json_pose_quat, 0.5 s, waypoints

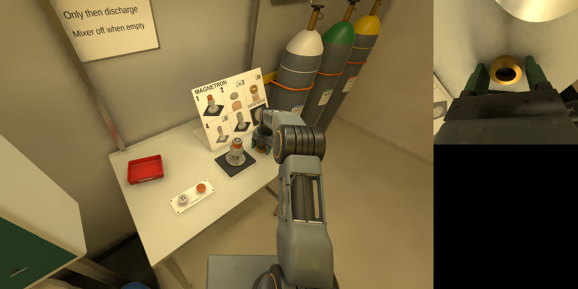R 636 -44 14, 0 0 -100, -56 -83 0, 66. Base. Head 1 44. Camera 22 167 637, 71 1 -70, 1 -100 0
{"arm": {"position": [0.636, -0.044, 0.014], "rotation": [0.001, 0.955, -0.295, -0.002], "gripper": 0.066}, "base": [0.000, 0.000, 0.000], "head": [0.010, 0.777]}

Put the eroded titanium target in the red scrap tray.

{"arm": {"position": [0.634, -0.040, 0.144], "rotation": [0.042, 0.947, -0.289, 0.138]}}
